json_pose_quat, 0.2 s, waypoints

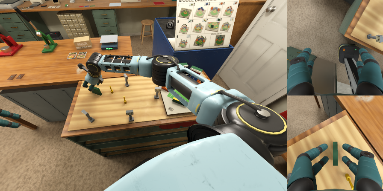R 663 -12 95, 41 29 -87, 58 -82 0, 35, tips 19 -25 131, 19 26 131, -19 26 131, -19 -26 131. L 467 308 247, 0 0 -100, 0 -100 0, 112, tips 19 66 131, 19 -66 131, -19 -66 131, -19 66 131. Base. Head -32 53. Camera 118 -38 578, 51 -32 -80, -53 -85 0
{"right": {"position": [0.663, -0.012, 0.095], "rotation": [0.077, -0.921, -0.291, -0.246], "gripper": 0.035, "thumb": [0.019, -0.025, 0.131], "index": [0.019, 0.026, 0.131], "middle": [-0.019, 0.026, 0.131], "ring": [-0.019, -0.026, 0.131]}, "left": {"position": [0.467, 0.308, 0.247], "rotation": [0.001, 1.000, 0.000, -0.001], "gripper": 0.112, "thumb": [0.019, 0.066, 0.131], "index": [0.019, -0.066, 0.131], "middle": [-0.019, -0.066, 0.131], "ring": [-0.019, 0.066, 0.131]}, "base": [0.000, 0.000, 0.000], "head": [-0.560, 0.918]}

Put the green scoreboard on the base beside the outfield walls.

{"right": {"position": [0.663, -0.012, 0.073], "rotation": [0.079, -0.920, -0.295, -0.247], "gripper": 0.028, "thumb": [0.019, -0.022, 0.131], "index": [0.019, 0.021, 0.131], "middle": [-0.019, 0.022, 0.131], "ring": [-0.019, -0.022, 0.131]}, "left": {"rotation": [0.000, 1.000, 0.000, -0.001]}, "head": [-0.558, 0.919]}
